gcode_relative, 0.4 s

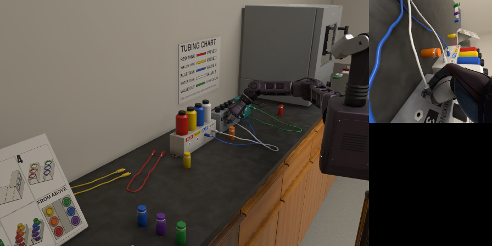R 526 -472 55, 52 -25 -82, 25 96 -14, 11, tips 16 28 104, 13 53 106, 3 51 105, -8 36 47, -18 35 43. Base. Camera 209 1151 653, 30 -89 -35, -94 -33 1

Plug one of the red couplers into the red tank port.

G91 G1 X-6.3 Y1.7 Z17.9 A0.0 B0.0 C0.0 S30.7
M100 (thumb) -3.3 -8.4 0.2
M100 (index) 5.6 6.0 -0.8
M100 (middle) 2.5 8.5 0.2
M100 (ring) 0.6 -1.4 3.7
M100 (little) -0.4 -2.0 4.0
